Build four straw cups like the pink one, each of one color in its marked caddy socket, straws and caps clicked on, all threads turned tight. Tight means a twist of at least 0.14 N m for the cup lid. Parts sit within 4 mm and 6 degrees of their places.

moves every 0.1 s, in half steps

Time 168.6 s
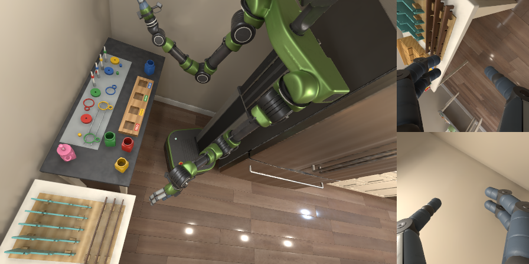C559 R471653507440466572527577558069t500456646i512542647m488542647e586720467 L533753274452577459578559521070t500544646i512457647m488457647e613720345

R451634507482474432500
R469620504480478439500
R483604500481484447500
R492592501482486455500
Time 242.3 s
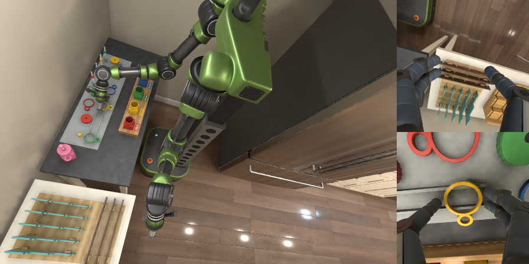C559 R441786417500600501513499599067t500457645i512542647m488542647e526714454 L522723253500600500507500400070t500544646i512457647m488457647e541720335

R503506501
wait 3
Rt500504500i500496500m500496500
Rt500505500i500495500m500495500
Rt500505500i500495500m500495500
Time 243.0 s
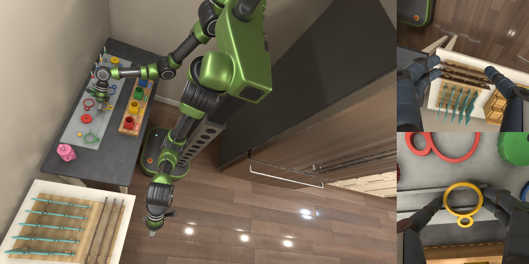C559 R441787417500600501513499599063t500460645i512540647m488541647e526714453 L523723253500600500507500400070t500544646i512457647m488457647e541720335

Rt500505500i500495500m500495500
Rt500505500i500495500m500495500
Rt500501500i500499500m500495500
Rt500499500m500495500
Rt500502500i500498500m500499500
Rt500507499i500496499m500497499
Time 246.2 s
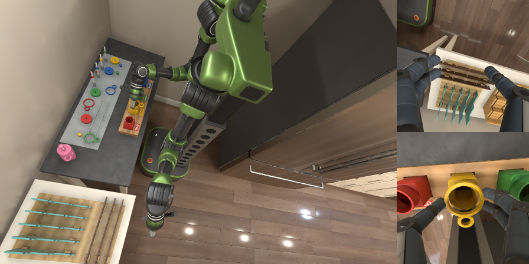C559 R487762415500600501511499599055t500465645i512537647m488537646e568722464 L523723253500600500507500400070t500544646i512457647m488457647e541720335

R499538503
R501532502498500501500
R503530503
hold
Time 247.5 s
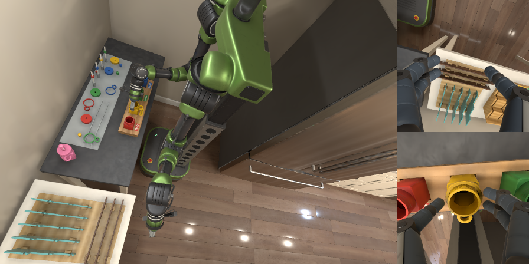C559 R487764415500600500511500599062t500461645i512540646m488541647e568722464 L523723253500600500507500400070t500544646i512457647m488457647e541720335

R429448507500530500500
R393466508500544500500
R373484510500552500500
R364494511500556500500
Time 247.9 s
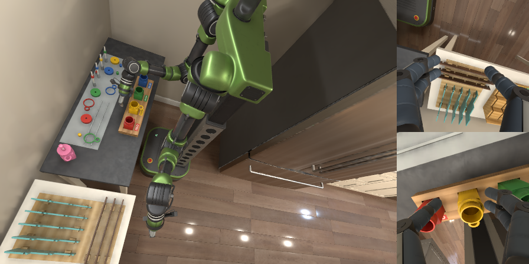C559 R474757415500600500529500596067t500457645i512542646m488542647e556722460 L523723253500600500507500400070t500544646i512457647m488457647e541720335

R363498512500558500500
R363500512501558502500
R363504512501556502500
R364514511501556502500
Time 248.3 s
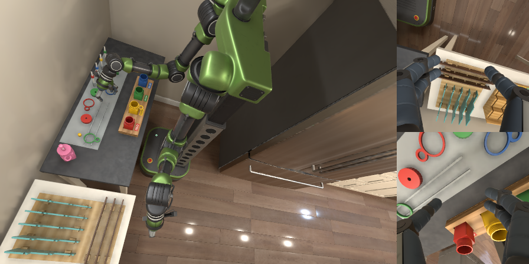C559 R446757417501600500564499577067t500457645i512542646m488542647e538718455 L522723253500600500507500400070t500544646i512457647m488457647e541720335

R366530510501554502500
R383554510501550502500
R402574509501542502500
R438582507501528502500
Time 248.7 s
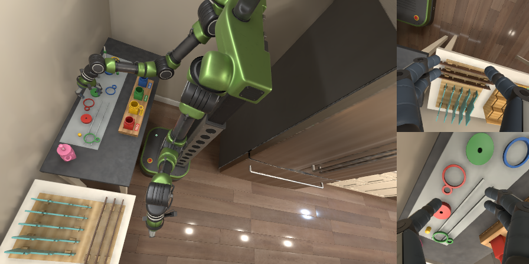C559 R424766419502600500585498553067t500457645i512542646m488542647e521711451 L522723253500600500507500400070t500544646i512457647m488457647e541720335

R467574504
R493548503
R501522502
R503506501501500502500
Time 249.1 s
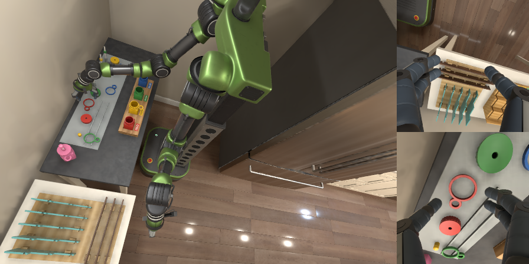C559 R419775419501600500588499548067t500457645i512542646m488542647e517709450 L523723253500600500507500400070t500544646i512457647m488457647e542720335

hold
hold
R503518501
R503538501
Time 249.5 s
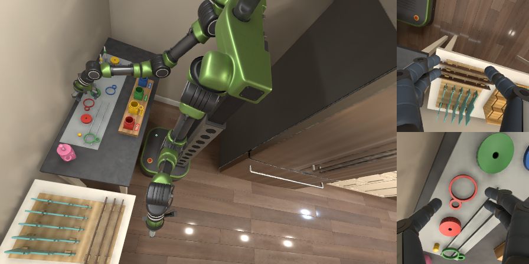C559 R419777419501600501588499548067t500457645i512542646m488542647e517709450 L523723253500600500507500400070t500544646i512457647m488457647e542720335

R503554503498502501500
R503556503
R503546503
R503532501501500502500
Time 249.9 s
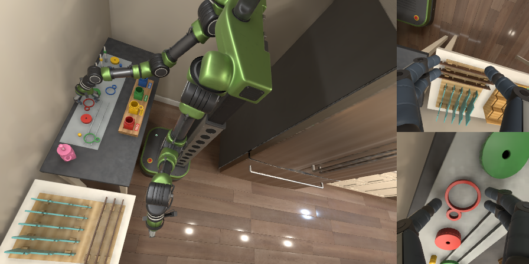C559 R419786419501600500588499547067t500457645i512542646m488542647e515708449 L523723253500600500507500400070t500544646i512457647m488457647e542720335

R502518499
hold
hold
Rt500499501
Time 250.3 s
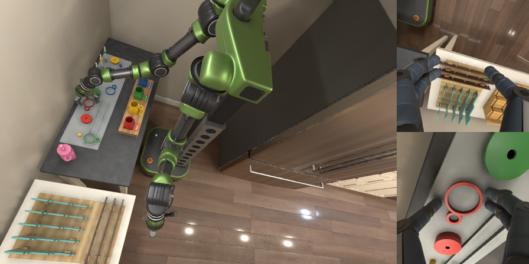C559 R419788419500600501588499548068t500457645i512542646m488543646e514707449 L523723253500600500507500400070t500544646i512457647m488457647e541720335

hold
Rt500504501i500495501m500495501
R505504502t500505500i500495500m500495500
R505502502i500495500
Rt500505500i500495500m500495500
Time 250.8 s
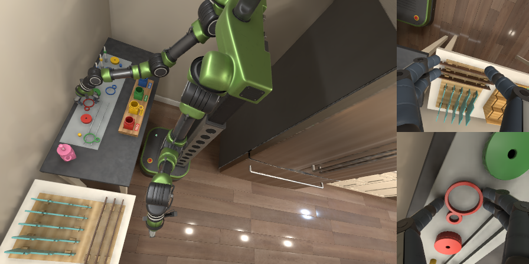C559 R419788419500600501588500548061t500461645i512538646m488540646e514707449 L523723253500600500507500400070t500544646i512457647m488457647e541720335

Rt500505500i500495500m500495500
Rt500505500i500495500m500495500
Rt500500501i500500501m500495500
Rt500499500i500501500m500495500
Rt500504500i500498500m500499500
Rt500508499i500495499m500497500
R503498503t500511498i500493499m500495499
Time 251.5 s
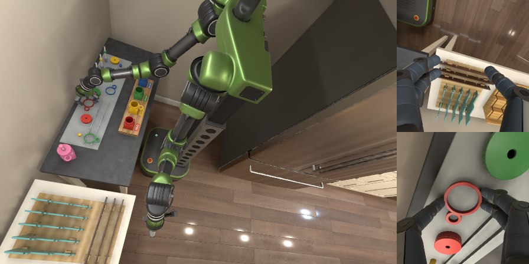C559 R419788419500600501588500547056t500463646i512536647m488536647e515707449 L523723253500600500507500400070t500544646i512457647m488457647e541720335

R505476502i500493499m500494499
R507444502500498500500i500492499m500493499
R519406493500488500500m500492499
R536384483500478500500
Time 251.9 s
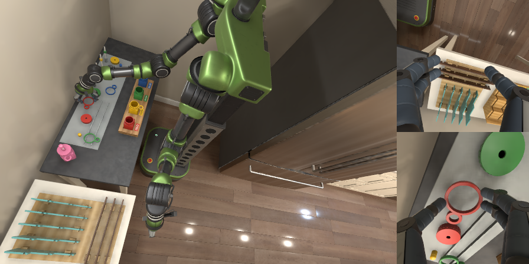C559 R419782419500600501588499548054t500464645i512536647m488536647e518709450 L522723253500600500507500400070t500544646i512457647m488457647e541720335

R562384471500462500500
R582396463499448498500
R596420455499438498500
R605438450499432498500
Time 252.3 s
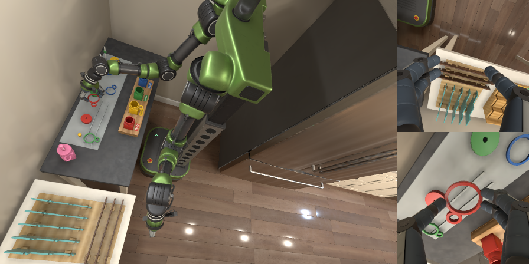C559 R430763414500600501573500568054t500464645i512536647m488536647e527714451 L523723253500600500507500400070t500544646i512457647m488457647e542720335

R610458448499428498500
R613470444499426498500
R615482443499424498500
R615488443499424498500
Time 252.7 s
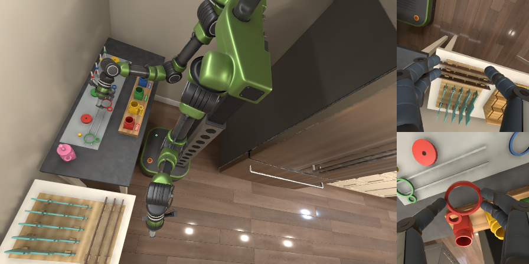C559 R452755403500600501533499595054t500464645i512536647m488536647e536717451 L523723253500600500507500400070t500544646i512457647m488457647e541720335

R615494443497424499500
R613496444497426499500
R610500448499428498500
R603504451499434498500
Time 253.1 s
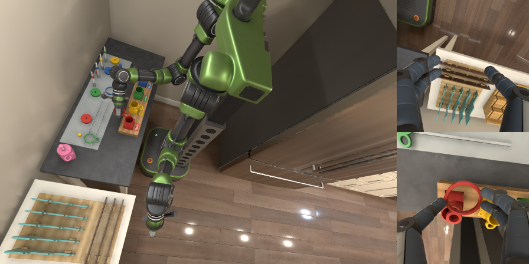C559 R471754393499600500488499599054t500464645i512536647m488536647e543719451 L523723253500600500507500400070t500544646i512457647m488457647e541720335

R583516460499446498500
R558524473499462498500
R533522487499480498500
R516512496499492498500
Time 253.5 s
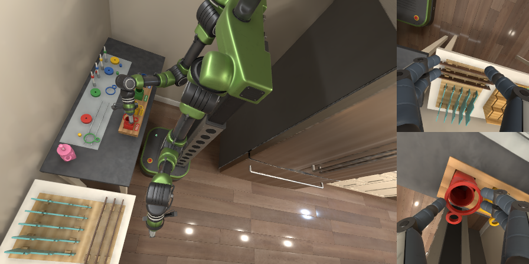C559 R483757387499600500462499593054t500464645i512536647m488536647e546720451 L523723253500600500507500400070t500544646i512457647m488457647e541720335

hold
hold
hold
R503512501498498501500
